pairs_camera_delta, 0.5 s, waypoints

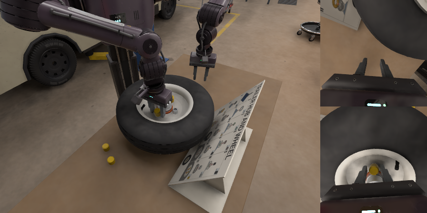R -9 21 696, 8 66 75, -84 -36 40, 38. L 193 -141 862, 3 71 70, -97 -14 19, 38. Base. Camera 664, -4 -71 -71

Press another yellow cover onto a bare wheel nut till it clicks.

R: position x=-2 y=-2 z=-2 rotation rx=+6.3 ry=+1.9 rz=-3.1 | L: position x=+0 y=+0 z=+0
